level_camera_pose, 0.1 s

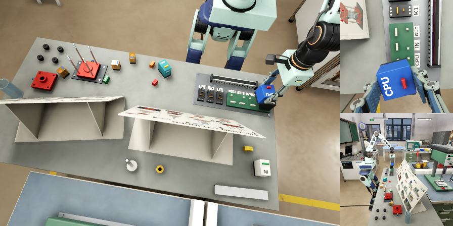R 407 630 360, -1 100 -1, -4 0 100, 55. Base. Camera 778, 5 92 39, 100 -5 0
R602658340499600499496500600055 B500500500

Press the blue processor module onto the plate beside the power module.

R602662344499600500514500599045
